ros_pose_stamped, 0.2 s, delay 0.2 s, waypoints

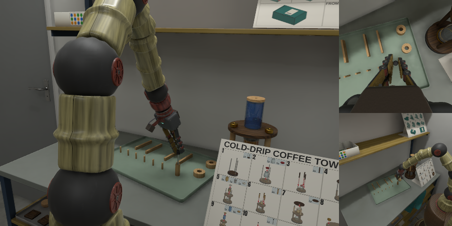R 645 -83 951, 33 -27 -90, -64 -77 0, 16. Base. Camera -361 -225 1397, 94 17 -28, 19 -98 2
pose: {position: {x: 0.6452, y: -0.0830, z: 0.9508}, orientation: {x: 0.917, y: -0.331, z: 0.207, w: 0.075}}
gripper: {position: 0.0156}
base: {forward: 0.0000, left: 0.0000, turn_left: 0.000}

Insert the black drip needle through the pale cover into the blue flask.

pose: {position: {x: 0.6458, y: -0.0841, z: 0.9580}, orientation: {x: 0.917, y: -0.332, z: 0.208, w: 0.074}}
gripper: {position: 0.0080}
base: {forward: -0.0002, left: 0.0001, turn_left: 0.000}
